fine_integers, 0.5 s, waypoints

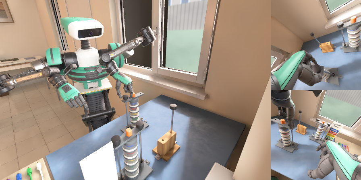R 416 -87 234, -10 31 -94, 94 34 1, 49, tips 15 3 124, 15 90 125, 6 44 75, -10 40 66, -22 39 59. L 457 132 252, 0 -1 -100, -61 -79 1, 25, tips 15 -20 124, 15 -75 126, 7 -44 74, -10 -41 66, -21 -39 59. Base. Camera 1095 -56 583, -85 33 -41, 38 92 -5
41556,-8693,23384,-16358,-23441,-2893,4867,1464,333,12402,1511,9005,12538,569,4395,7461,-969,4020,6562,-2153,3878,5932,45666,13242,25184,29644,-10094,9,2475,1504,-1952,12430,1486,-7473,12579,660,-4381,7418,-1005,-4054,6563,-2148,-3877,5946,0,0,0

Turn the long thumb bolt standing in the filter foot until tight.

41570,-8707,23359,-16358,-23433,-2892,4864,1470,343,12405,1515,9025,12537,567,4396,7471,-970,4024,6490,-2138,3886,5934,45575,13304,25176,29536,-10353,-18,63,1506,-2477,12348,1492,-6479,12486,657,-4398,7364,-1006,-4053,6573,-2123,-3881,5953,8,0,1
